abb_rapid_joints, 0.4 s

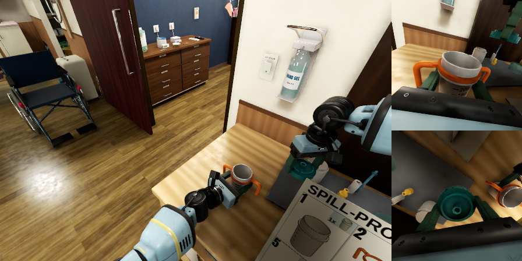R joints 111 65 -104 98 -90 79 -146, 476 -403 167, 0 1 -100, 3 100 1, 79. L joints 51 -13 -52 47 -52 16 -111, 533 -239 62, 46 -88 -10, -89 -46 1, 65. Torso joints 471. Base. Camera 154 -12 622, 77 -11 -63, -14 -99 0
T_ROB_R: MoveAbsJ [111.0,65.0,-103.8,97.7,-89.5,78.8,-145.9], vmax, fine, tool0;
T_ROB_R: g_MoveTo 79.2;
T_ROB_L: MoveAbsJ [51.1,-13.2,-52.0,46.6,-51.8,16.4,-111.3], vmax, fine, tool0;
T_ROB_L: g_MoveTo 65.2;
Set_torso [471.5];
Set_base [0.0,0.0,0.0];

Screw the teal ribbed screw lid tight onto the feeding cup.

T_ROB_R: MoveAbsJ [109.6,48.9,-102.7,94.2,-89.1,78.6,-152.8], vmax, fine, tool0;
T_ROB_R: g_MoveTo 73.3;
T_ROB_L: MoveAbsJ [51.0,-13.2,-51.9,46.5,-51.8,16.6,-111.4], vmax, fine, tool0;
T_ROB_L: g_MoveTo 55.4;
Set_base [0.0,0.1,0.0];
